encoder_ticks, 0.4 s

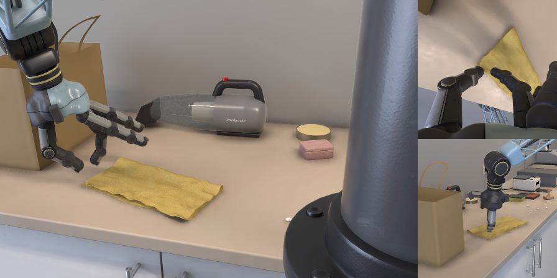R joints -90 73 -37 59 24 57 110, 378 807 65, 25 -10 -96, 64 -72 24, 14, tips 0 -20 176, 30 125 157, 0 17 178, -30 123 158. Torso joints 690. Camera -197 211 424, 82 43 -38, 46 -89 -3
1023,2882,1627,2724,2321,2693,3302,14,0,-20,176,30,125,157,0,17,178,-30,123,158,690

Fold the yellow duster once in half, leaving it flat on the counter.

1127,2826,1725,2776,2416,2671,3175,14,0,-20,176,30,125,157,0,17,178,-30,125,157,690
